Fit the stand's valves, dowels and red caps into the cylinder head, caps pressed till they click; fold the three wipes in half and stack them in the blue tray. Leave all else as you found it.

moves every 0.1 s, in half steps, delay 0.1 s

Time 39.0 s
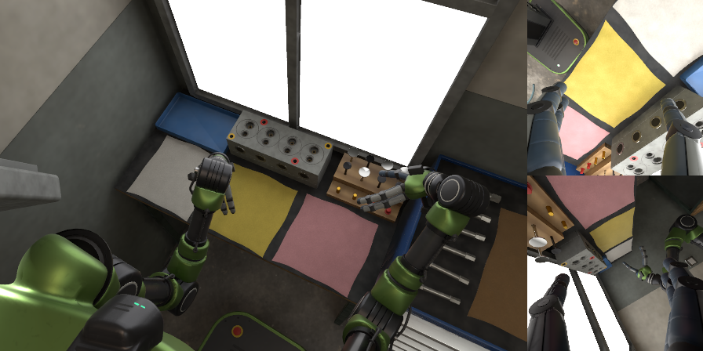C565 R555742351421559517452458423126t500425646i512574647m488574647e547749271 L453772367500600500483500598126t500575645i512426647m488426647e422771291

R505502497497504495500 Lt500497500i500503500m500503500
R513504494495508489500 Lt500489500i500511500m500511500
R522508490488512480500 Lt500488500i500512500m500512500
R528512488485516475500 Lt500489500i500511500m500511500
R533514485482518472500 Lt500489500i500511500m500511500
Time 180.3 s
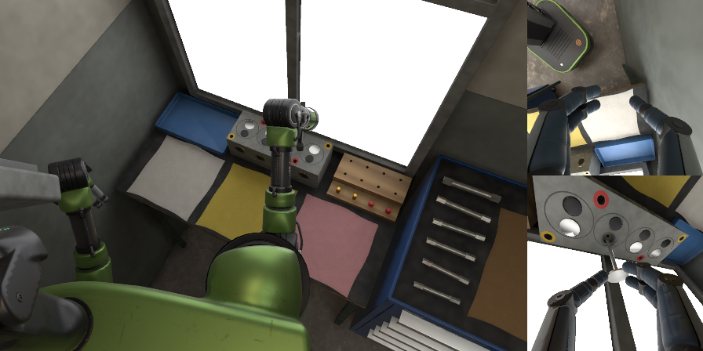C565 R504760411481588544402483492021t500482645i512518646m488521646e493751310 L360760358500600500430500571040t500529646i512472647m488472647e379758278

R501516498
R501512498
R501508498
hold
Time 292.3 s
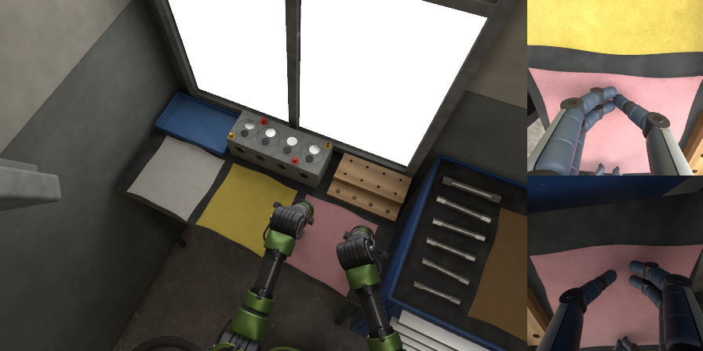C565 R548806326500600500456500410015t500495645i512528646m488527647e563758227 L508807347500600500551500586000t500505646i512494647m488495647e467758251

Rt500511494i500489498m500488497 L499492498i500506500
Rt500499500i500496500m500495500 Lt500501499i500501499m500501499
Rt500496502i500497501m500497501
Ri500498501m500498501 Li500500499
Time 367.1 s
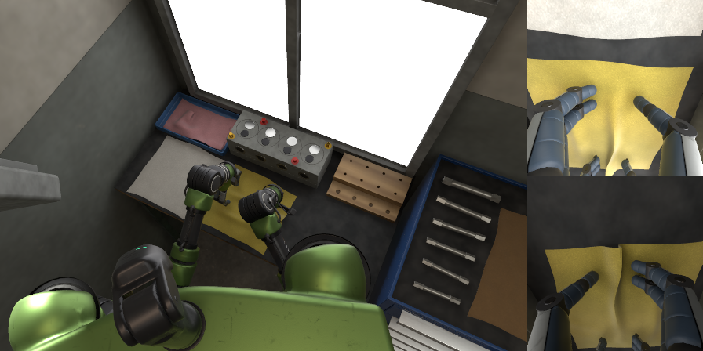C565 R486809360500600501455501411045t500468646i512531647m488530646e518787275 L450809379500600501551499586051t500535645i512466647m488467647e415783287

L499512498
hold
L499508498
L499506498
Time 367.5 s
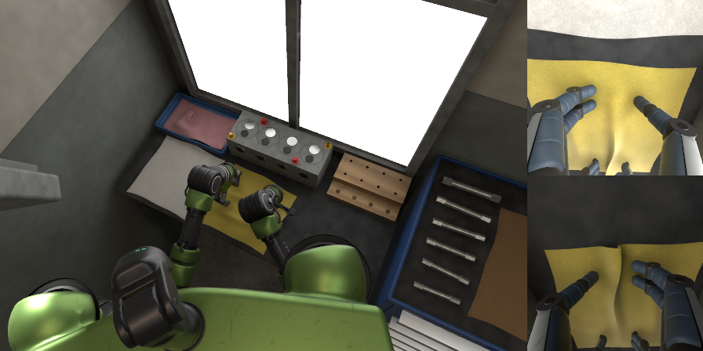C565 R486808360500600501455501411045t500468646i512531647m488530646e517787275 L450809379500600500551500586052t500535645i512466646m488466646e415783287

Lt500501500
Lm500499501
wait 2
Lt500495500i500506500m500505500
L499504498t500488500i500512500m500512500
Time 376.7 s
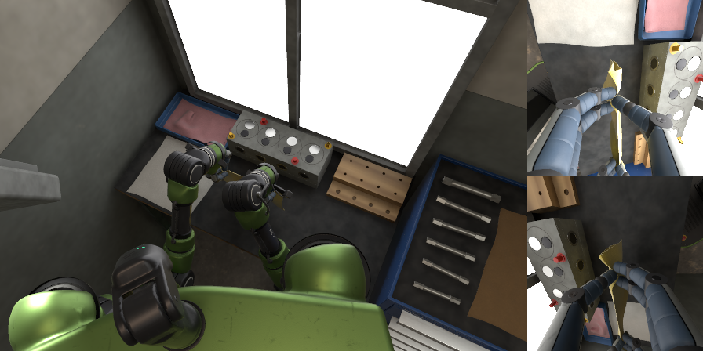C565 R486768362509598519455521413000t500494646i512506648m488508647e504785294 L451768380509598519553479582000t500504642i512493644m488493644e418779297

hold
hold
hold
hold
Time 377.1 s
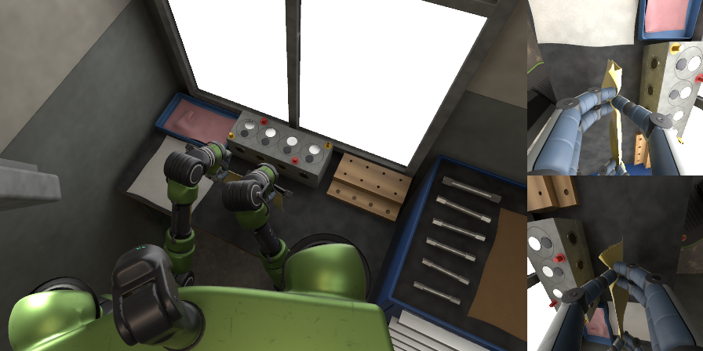C565 R486768362509598519455521413000t500494646i512506648m488508647e504785294 L451768380509598519553479582000t500504642i512493644m488493644e418779297

hold
hold
hold
hold
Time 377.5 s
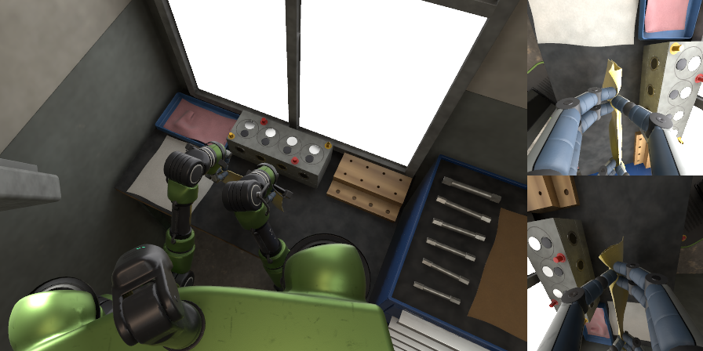C565 R486768362509598519455521413000t500494646i512506648m488508647e504785294 L451768380509598519553479582000t500504642i512493644m488493644e418779297

hold
hold
R481496507 L479496508502498499500
R458494522502500499500 L456494520504498499500
R426492539 L425492537508496498500
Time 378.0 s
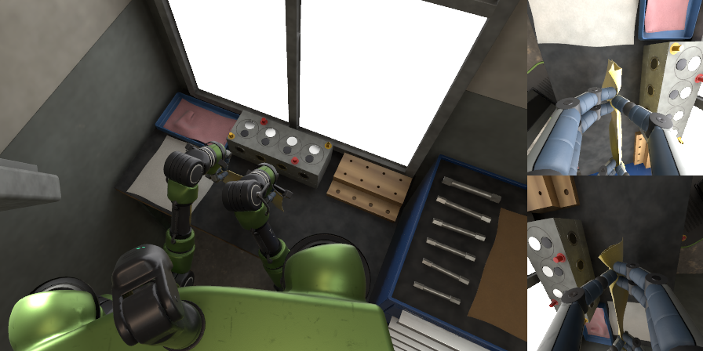C565 R485768363509598519456521413000t500494646i512506648m488508647e502785296 L449768381509598520553479582000t500504642i512493644m488493644e417779298

R404490553504500499500 L404492551510496497500
R392490560 L391490558512496499500
R391490563504498499500 L388488559512494499500
R393490564504498499500 L391488558512494499500
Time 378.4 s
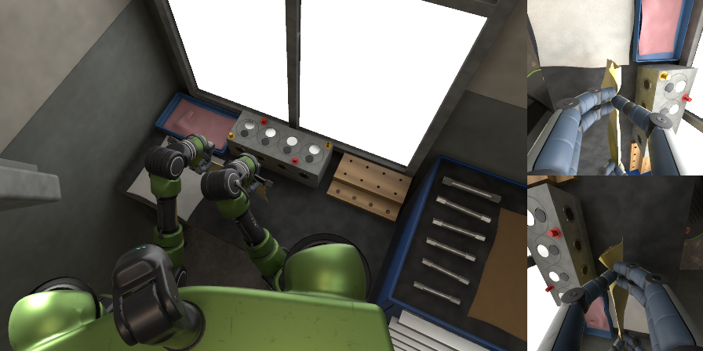C565 R469766372510597520456522413000t500494646i512506648m488508647e492780305 L433767390510596525551474582000t500504642i512493644m488493644e411778301

R397490563506498498500 L395488557512494499500
R401490562 L400490558514494498500i500511495
R406490560 L404490557514494498500
R410490559504500501500 L409492555514494498500
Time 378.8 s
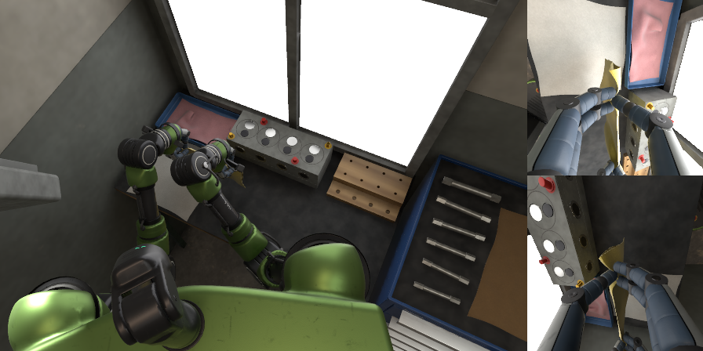C565 R451765384511597522457525413000t500495646i512506648m488508647e480774313 L415765401510594532547467582000t500504642i512493644m488493644e404776305

R415492560504498501500 L413492554512496499500
R421492559506498498500 L419492553513496501500
R426494557 L425492551513494501500
R434494553 L432492549514494498500
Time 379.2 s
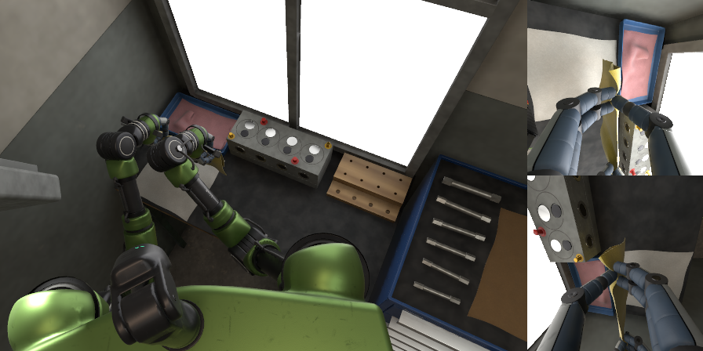C565 R436764394512596524458527413000t500495646i512506648m488508647e471766320 L400764411510592539545461580000t500504642i512493644m488493644e398773309

R442494553504498501500 L438494546512494499500
R454494552 L450494545512494499500
R468496550506498500500 L464496545512496499500
R490498555 L489498551512496499500
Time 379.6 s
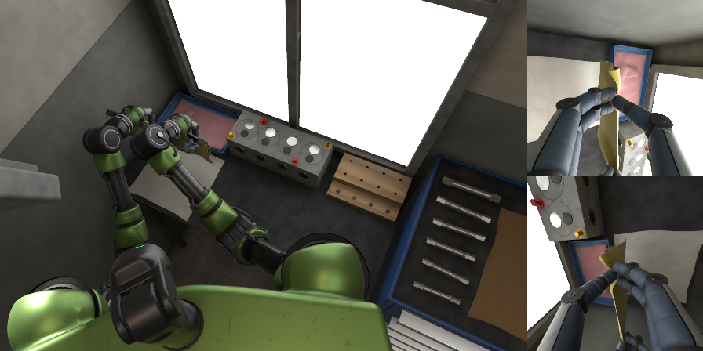C565 R426763404513596525458529414000t500495646i512506648m488508647e466759325 L390763420510589545542455579000t500504642i512493644m488493644e394771312

R509502558506500498500 L507500556512496497500
R523502564 L523502564510496497500
R529504569506500498500 L529504569510498497500
R532504572 L532502574510498497500
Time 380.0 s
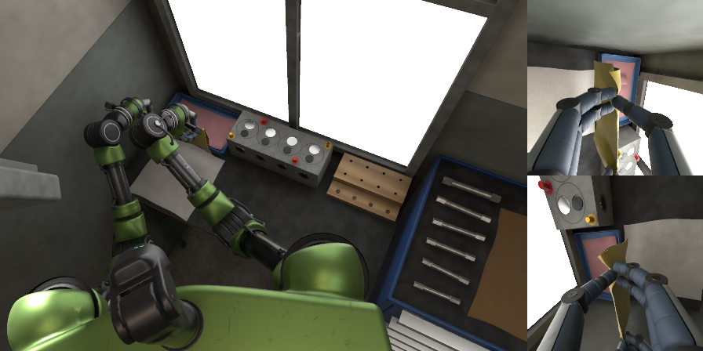C565 R427763414514595528459531414000t500495646i512506648m488508647e466755330 L391764430510586551539450577000t500504642i512493644m488493644e395768316

R533504576506500498500 L533504576510498497500
R535506577506500498500 L534504580510496497500
R536506581506500498500 L535506584510496497500
R537506583506500498500 L538506587510498497500
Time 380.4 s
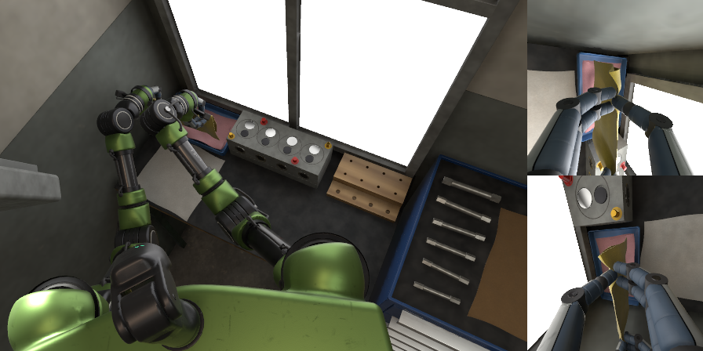C565 R432764428515594530459534415000t500495646i512506648m488508647e468752336 L396765444511583555537445575000t500504642i512493644m488493644e397763323

R537506585 L540504587512498497500
R538506579506500498500 L538504581510498497500
R534504572 L534504572510496497500
R527504555 L528504557
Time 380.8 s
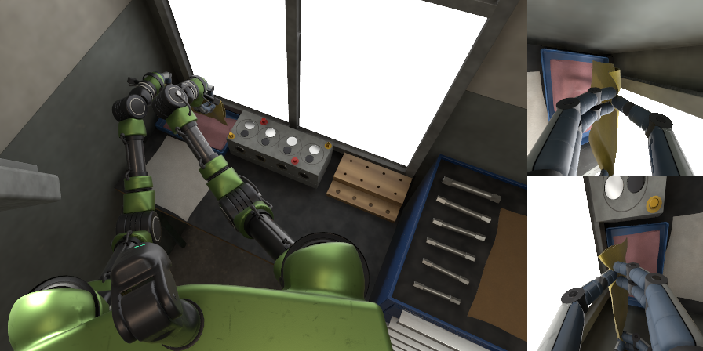C565 R438766442516593532460536416000t500495646i512506648m488508647e470746343 L403766459512580559535441572000t500504642i512492644m488493644e399755331

R521500540 L519502540506498498500
R513502519 L512500522
R508498508502500501500
hold
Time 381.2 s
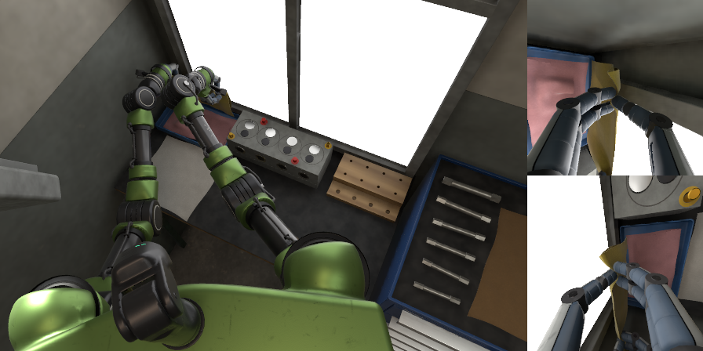C565 R442767449516593533460537416000t500495646i512506648m488508647e471743346 L406767466512578562534438571000t500504642i512492644m488493644e400751334

hold
hold
hold
hold
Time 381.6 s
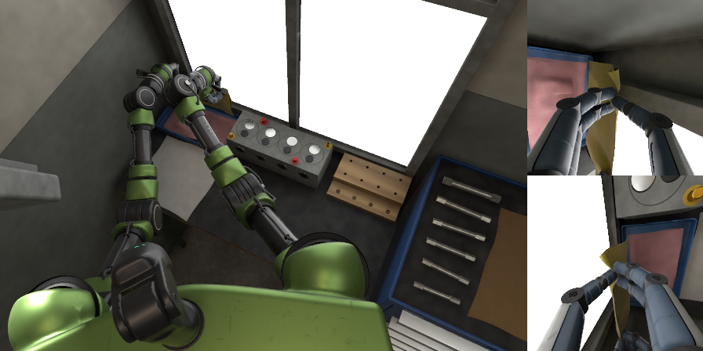C565 R442767450516593534460537417000t500495646i512506648m488508647e472744346 L406767466512578562534438571000t500504642i512492644m488493644e400751334

hold
L503496497
hold
hold
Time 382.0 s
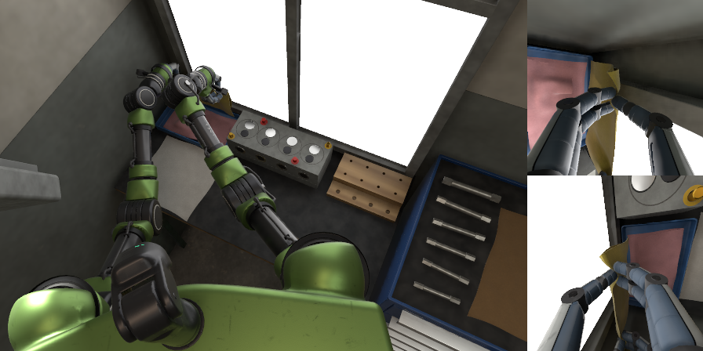C565 R442767450516593534460537417000t500495646i512506648m488508647e472744345 L406767466512578562534438571000t500504642i512492644m488493644e400751334

hold
hold
hold
hold
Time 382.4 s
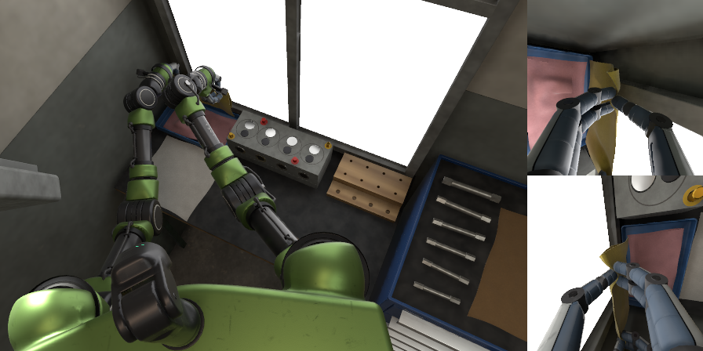C565 R442767450516593534460537417000t500495646i512506648m488508647e472744345 L406767466512578562534438571000t500504642i512492644m488493644e400751334

hold
hold
hold
R503504497 L502506499
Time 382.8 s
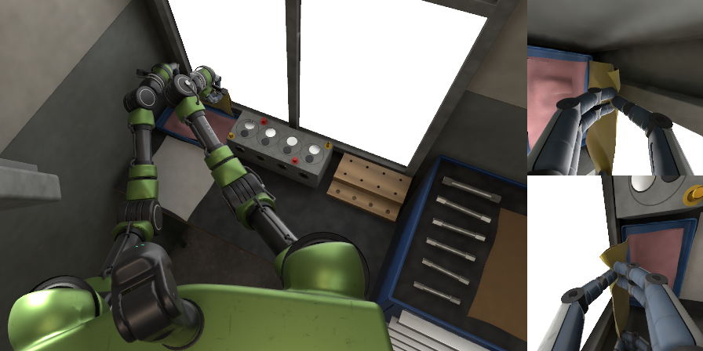C565 R442767450516593534460537417000t500495646i512506648m488508647e472744345 L406767466512578562534438571000t500504642i512492644m488493644e400751334

R506514498 L504514499
R506528500 L506526500
R506536500499500498500 L506534500
R506540500 L506540500
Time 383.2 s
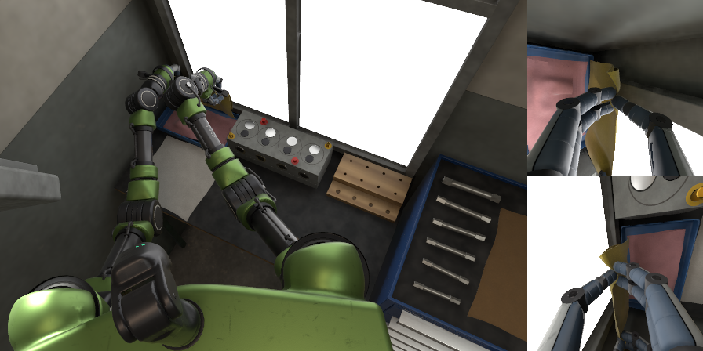C565 R442771450516593534460537417000t500495646i512506648m488508647e472745345 L407771467512578562534438571000t500504642i512492644m488493644e401752334

R506540498 L506540498
R503536495 L503536495
R499532490 L499530490
R496528485502500499500 L496526485
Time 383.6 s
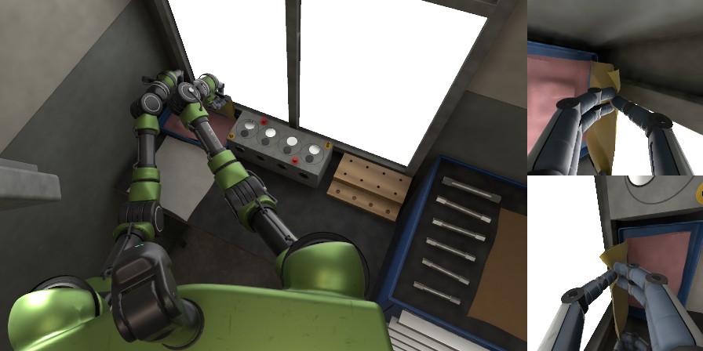C565 R443777450517593534460537416000t500495646i512506648m488508647e473746344 L407778467512578562534438571000t500504642i512492644m488493644e401753333

R493526481 L493524481
R492524479 L492522479
R492524477 L492522477502502499500
R493522475 L491522475
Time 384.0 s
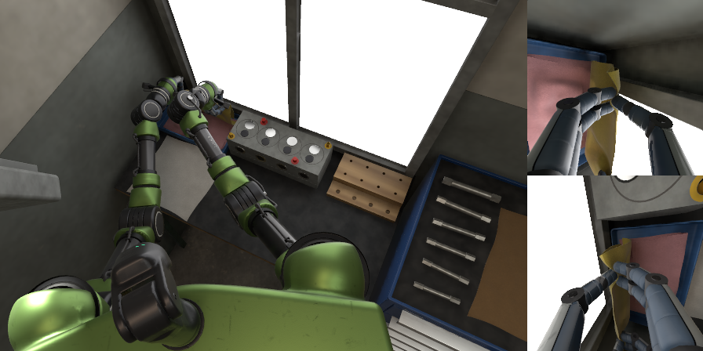C565 R441782447517592534460538417000t500495646i512506648m488508647e473749341 L406782464512578562534438571000t500504642i512492644m488493644e400756330

R491522475502500499500 L491520473
R491522473 L491520473
R491522473 L491520473
R491520475 L491520475
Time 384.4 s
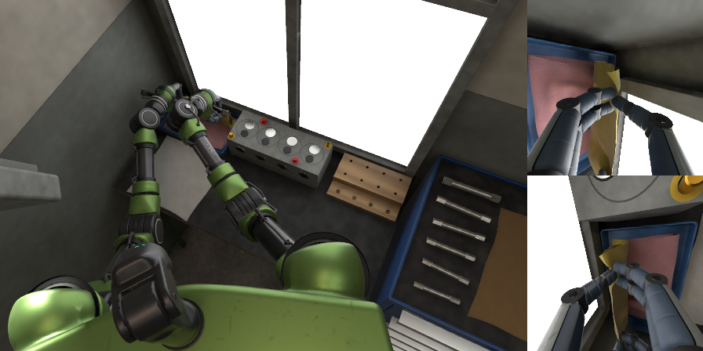C565 R439786443517592535460539417000t500495646i512506648m488508647e473753338 L404786460513577562534438570000t500504642i512492644m488493644e400760326

R491522475 L489520476501500498500
R491520475502500499500 L491518475
R491520475 L491518475
R491520473 L491516475
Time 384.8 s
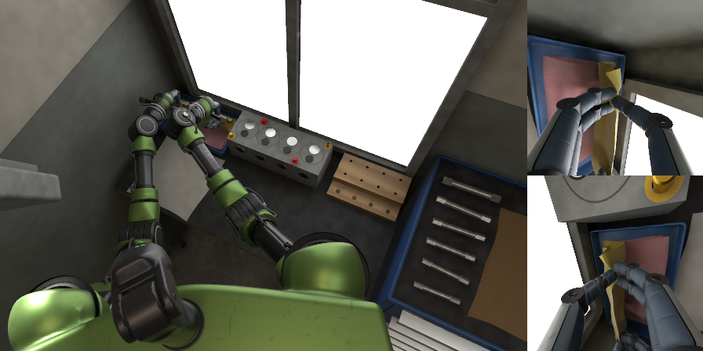C565 R437790439517592536460540417000t500495646i512506648m488508647e473755335 L402790456514577563534437570000t500504642i512492644m488493644e399764322

R493520475502500499500 L489516476
R491518473 L489516474
R491520473502500499500 L491516473
R491520473 L491514473
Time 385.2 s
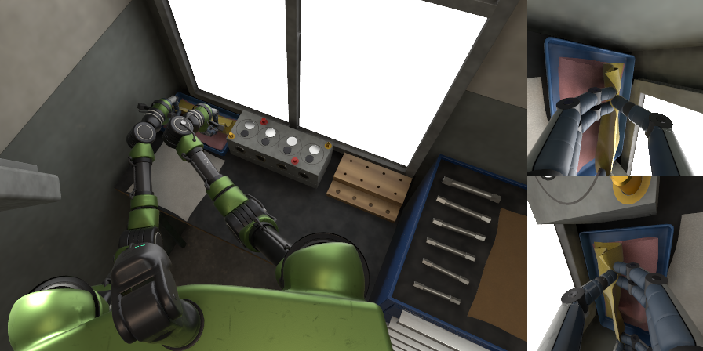C565 R435794435518591537460541418000t500495646i512506648m488508647e473758332 L400793452514577563534437570000t500504642i512492644m488493644e398767318

R491518473502500499500 L491516475
R491518473 L491514475499500498500
R491518473502500499500 L491514475
R491516475 L491514475
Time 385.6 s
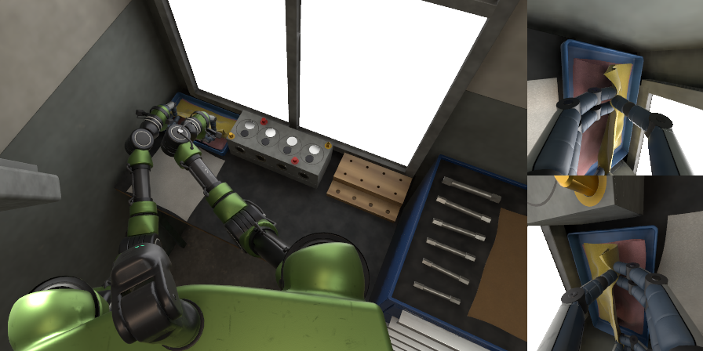C565 R433797430518591537461541418000t500495646i512506648m488508647e473760329 L398796448514577562533437570000t500504642i512492644m488493644e398770315

R492514479502500499500 L492510477500502500500
R495510483 L493510483
R496508486 L494506487
hold
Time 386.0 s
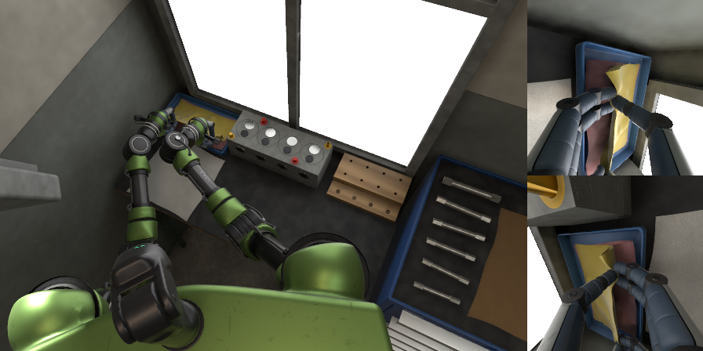C565 R432800427518591538461542418000t500495646i512506648m488508647e472762327 L397798445515577562534437570000t500504642i512492644m488493644e397771312

hold
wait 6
R500498494 L500496494498500501500
R499496490 L499496490
R496496486 L499494488497498503500
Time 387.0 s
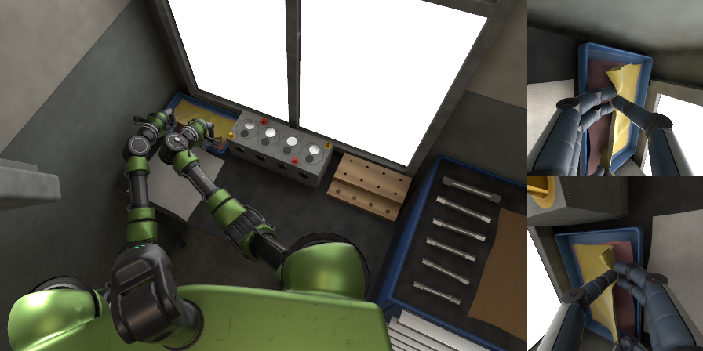C565 R432800427518591538461542418000t500495646i512506648m488508647e472762326 L396798444515577562534437570000t500504642i512493644m488493644e397772312

R496494486 L499496488
L500496492
hold
hold
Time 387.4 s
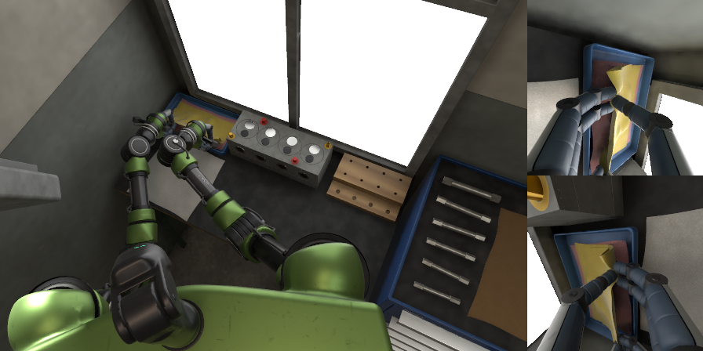C565 R431799425518591538461542418000t500495646i512506648m488508647e472763326 L396797442514578561534438571000t500504642i512492644m488493644e397772311

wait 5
R501498498t500523487i500480490 L501496498
R501496496t500515491i500487493m500487494 L501496496t500493496i500506497m500507497
Rt500500497i500500497m500499497 L501494496t500504501i500498500m500498500
R500494494t500490499i500508499m500507499 L500494494t500512503i500492502m500492502
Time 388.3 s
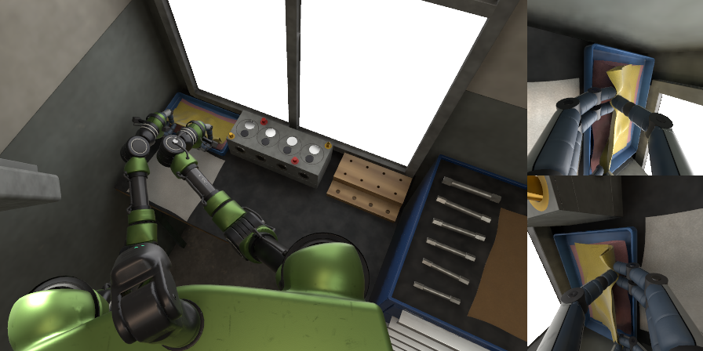C565 R431799425518591538461542418000t500494645i512507647m488508647e472763326 L396797442514578561534439571000t500505642i512492644m488492644e397772310

Rt500488500i500510500m500509500 Lt500514503i500491502m500491502
R501494496t500489501i500510501 L500496494t500511503i500493502
R501494496t500495500i500505500m500504500 L499494496t500504501i500497501m500497501
R501494496t500499500i500501500m500501500 L499494496
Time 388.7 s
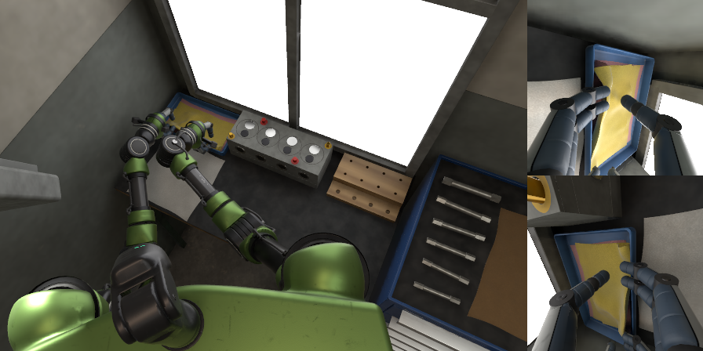C565 R430798424518591538461542418017t500482645i512516647m488516647e472763325 L395797442514578561534439571017t500518645i512484646m488484646e397773310

R500494494 L499494496500502500500
L501494496
hold
R501498498
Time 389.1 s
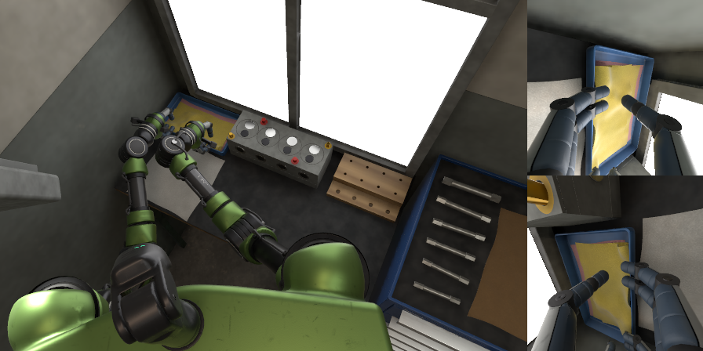C565 R430798424518591538461542418017t500483645i512516647m488516647e472763325 L395796441514578561534438571017t500517645i512484647m488484647e397773310

L501498498
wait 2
R503490487498500501500 L504496501498500501500
R503482472494500502500 L510494506496500499500
R504474453489500505500 L518490512492502500500
R506468438485500506500 L525490516489504499500
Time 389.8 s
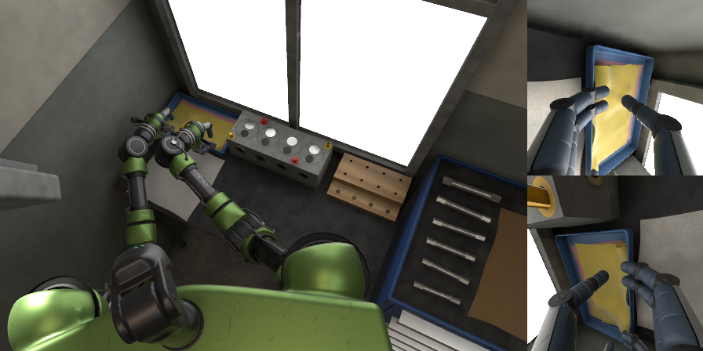C565 R430796421518591536461541418017t500483645i512516647m488516647e473764323 L396796442514579560534440572017t500517645i512484647m488484647e397772312

R510470431483500507500 L532492518487504499500
R513476426481500507500 L536496519487504499500
R517488423480500510500 L544504519485504500500
R520496420480500510500 L550510518485504500500
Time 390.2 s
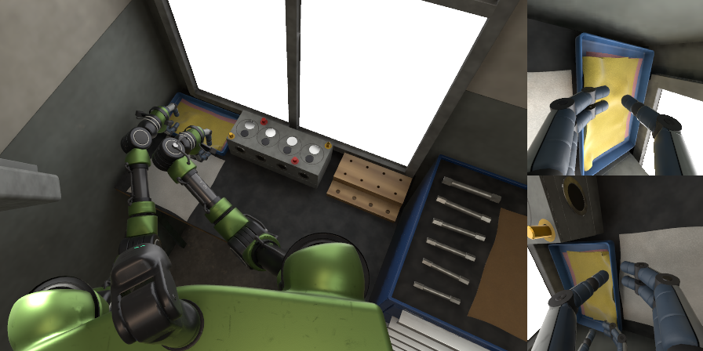C565 R431792409513595527459530414017t500483645i512516647m488516647e476769319 L401795445516583553536445575017t500517645i512484647m488484647e398768318

R523500417480500510500 L558516515483504498500
R524502419478500510500 L557518514484504500500
R523502423477500508500 L555518512485504500500
R520504435479500508500 L546520510485504500500
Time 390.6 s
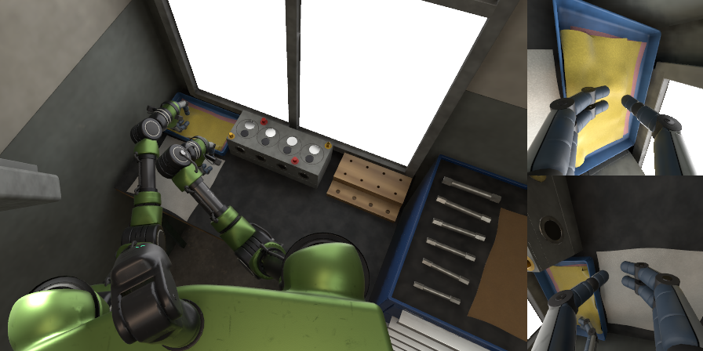C565 R435792395507598516458517411017t500483645i512516647m488516647e480773314 L410798448518588544538452580017t500517645i512484647m488484647e402763323

R514506451483500507500 L531522506489504499500
R509508464487500506500 L517522502492502500500
R506508476491500505500 L506520498494500502500
R504506482492500502500 L503516497
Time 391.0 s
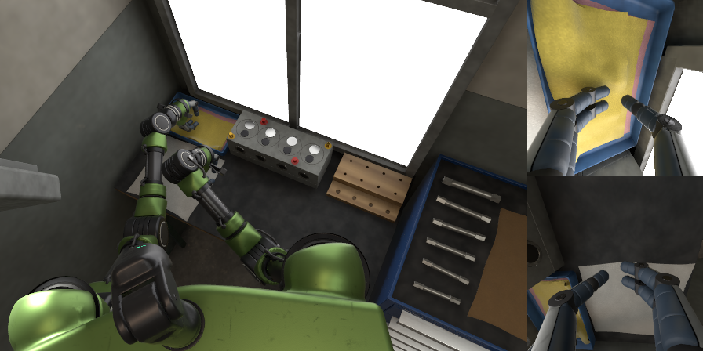C565 R437793387503600506457507410017t500483645i512516647m488516647e483775311 L415803449518591538539458582017t500517645i512484647m488484647e403760327

R503506489 L503512497497500503500
R502504493496500501500 L503508497
L501504498
hold
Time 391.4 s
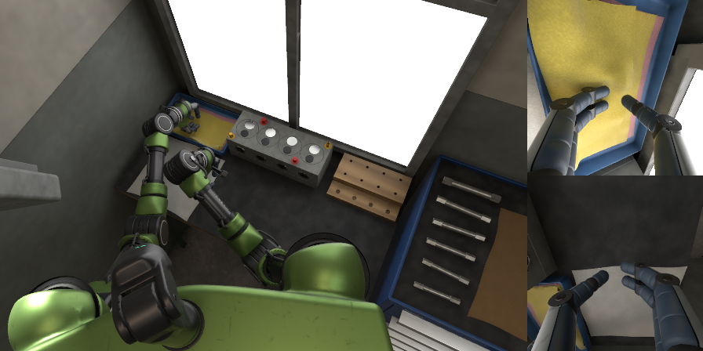C565 R437794385502600503457504410017t500483645i512516647m488516647e483776311 L416805449517592536539460583017t500517645i512484647m488484647e403760327

hold
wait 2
L502500499
L502502501501500498500
L505500505
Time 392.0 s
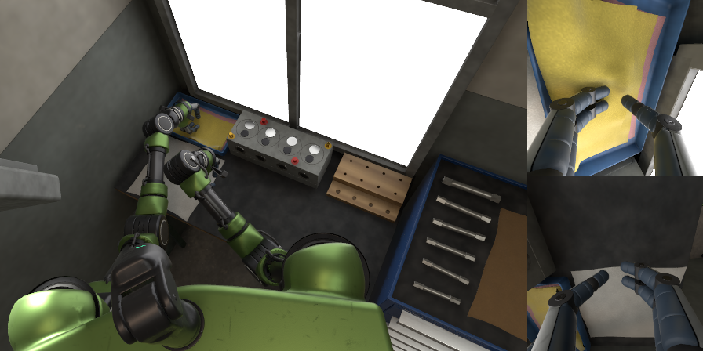C565 R437795385502600503457504410017t500483645i512516647m488516647e483776311 L415806449517592536540460583017t500517645i512484647m488484647e403760327

L505498505
L506498507
hold
hold
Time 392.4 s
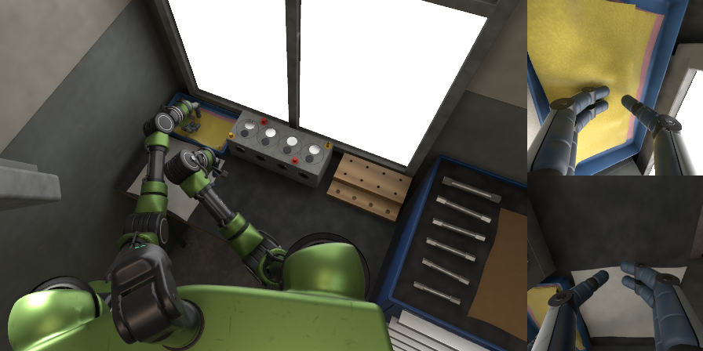C565 R437795385502600503457504410017t500483645i512516647m488516647e483776311 L416806450518591537539459582017t500517645i512484647m488484647e403758329

hold
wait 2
R499498511502500499500 L498492499501500502500
R497498526504500499500 L494486502
R492498548508500498500 L488478503501500504500
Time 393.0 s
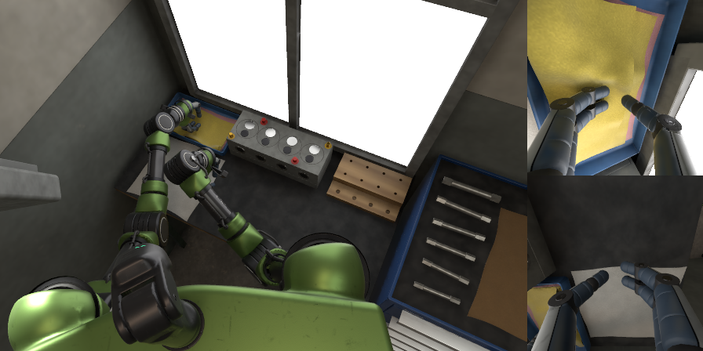C565 R437794386502600503457504410017t500483645i512516647m488516647e483775312 L416805450518591537539459582017t500517645i512484647m488484647e403758329

R488498563510502497500 L481474505501500504500
R481498576510502497500 L469476506502498506500
R476498581510500497500 L456482508502498506500
R471498584510500497500 L446488508500496508500
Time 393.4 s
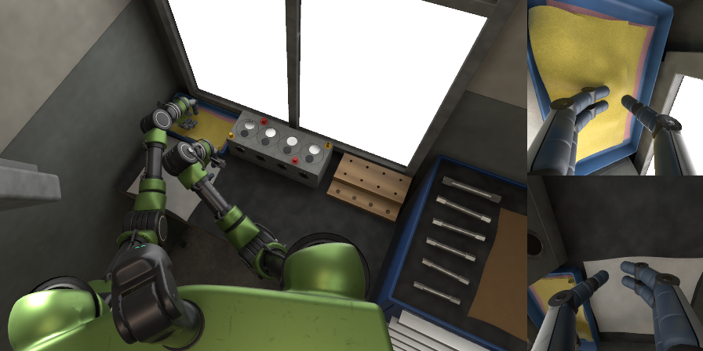C565 R434795397504600508457509410017t500483645i512516647m488516647e479770318 L412802452515591538540459582017t500517645i512484647m488484647e402757330

R471500586510500497500 L442492507500496508500
R475500585508500498500 L448492508500496508500
R482504586506500498500 L458494505500498508500
R495510588 L474496503500498506500
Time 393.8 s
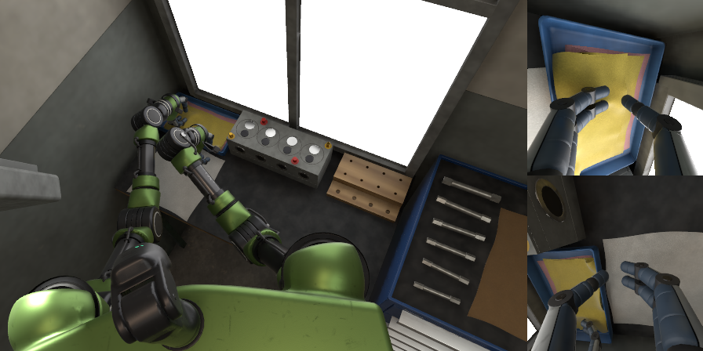C565 R430795413506599512457514411017t500483645i512516647m488516647e473762328 L402801454510592538540461583017t500517645i512484647m488484647e399755332

R508520591500500500500 L490500501498500507500
R516526591498500501500 L499502498497498505500
R520530588496500501500 L502504499495500505500
R517530572 L501506498
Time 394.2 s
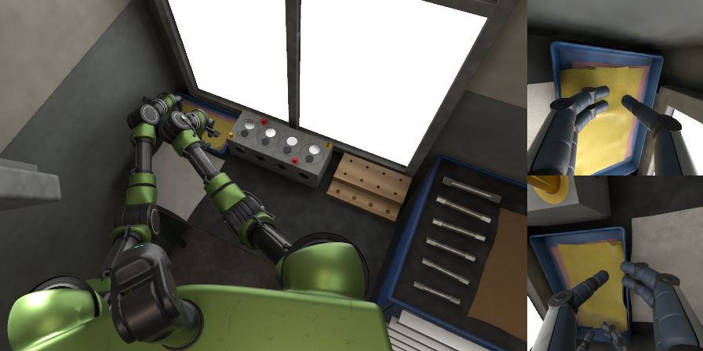C565 R430799428507599512457514411017t500483645i512516647m488516647e471751339 L400801454507593537541464584017t500517645i512484647m488484647e399754332

R516528554498500501500 L502506499497500503500
R510526528 L501510498
R508520514 L501512498
R505518503 L501514496
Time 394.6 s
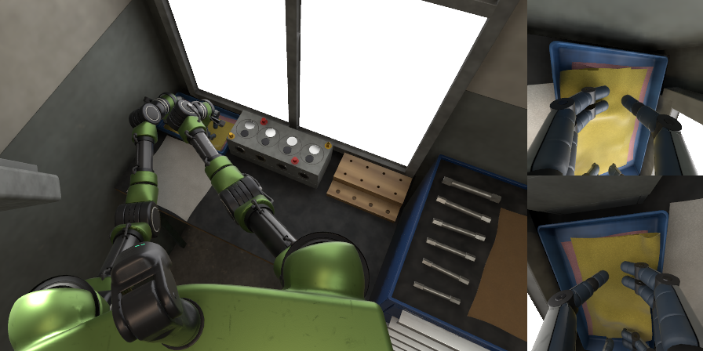C565 R433804438507599510457512411017t500483645i512516647m488516647e470743345 L400803454505593535541466585017t500517645i512484647m488484647e399753333

R504514501 L501512498
R504512499 L501510498
R502506499 L501506498
L501502498
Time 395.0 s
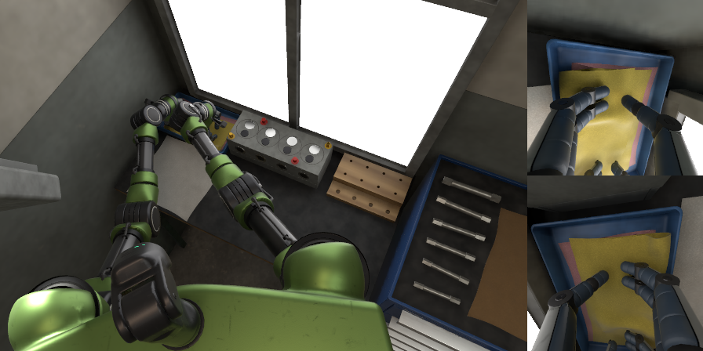C565 R433807438507599510457512411017t500483645i512516647m488516647e470742345 L400805454505593535541466585017t500517645i512484647m488484647e399752334

hold
hold
hold
hold
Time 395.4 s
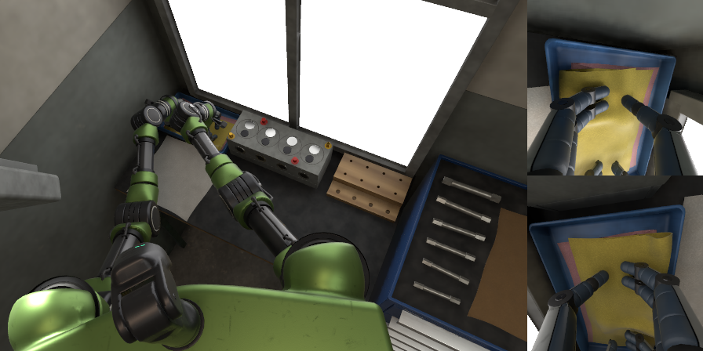C565 R433807439507599510457512411017t500483645i512516647m488516647e470742346 L400806454505593535541466585017t500517645i512484647m488484647e399752334

R504498499 L504498499
R504498501 L504498501
R505498503 L505498503
R507498504 L505498503
R507498504 L503498503500498500500
R507498504 L503498503
